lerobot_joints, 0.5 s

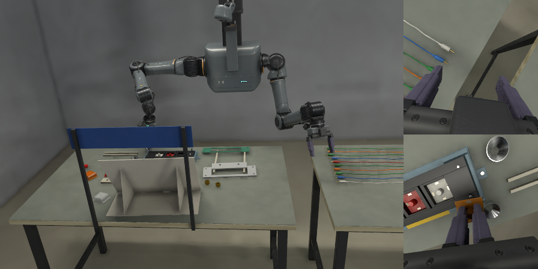R joints 90 98 -109 124 -74 -14 -55, 278 -489 94, 4 -6 -100, -19 -98 5, 13. L joints 19 6 21 105 -5 -99 4, 553 435 150, 39 15 -91, 34 -94 0, 94. Torso joints 428. Base. Camera 2129 104 958, -90 -14 -40, -12 99 -7
{"right_j1.pos": 89.6, "right_j2.pos": 98.3, "right_j3.pos": -108.5, "right_j4.pos": 123.8, "right_j5.pos": -73.6, "right_j6.pos": -14.2, "right_j7.pos": -55.3, "right_grip.pos": 14, "left_j1.pos": 18.8, "left_j2.pos": 5.8, "left_j3.pos": 20.8, "left_j4.pos": 104.6, "left_j5.pos": -5.5, "left_j6.pos": -99.4, "left_j7.pos": 3.6, "left_grip.pos": 100, "t1.pos": 428.2, "forward.pos": 0.0, "left.pos": 0.0, "turn_left.pos": 0.0}

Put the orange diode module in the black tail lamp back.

{"right_j1.pos": 92.4, "right_j2.pos": 67.9, "right_j3.pos": -113.6, "right_j4.pos": 128.5, "right_j5.pos": -79.8, "right_j6.pos": -11.0, "right_j7.pos": -27.8, "right_grip.pos": 7, "left_j1.pos": 18.8, "left_j2.pos": 5.7, "left_j3.pos": 20.8, "left_j4.pos": 104.6, "left_j5.pos": -5.5, "left_j6.pos": -99.4, "left_j7.pos": 3.5, "left_grip.pos": 100, "t1.pos": 428.3, "forward.pos": 0.0, "left.pos": 0.0, "turn_left.pos": 0.0}
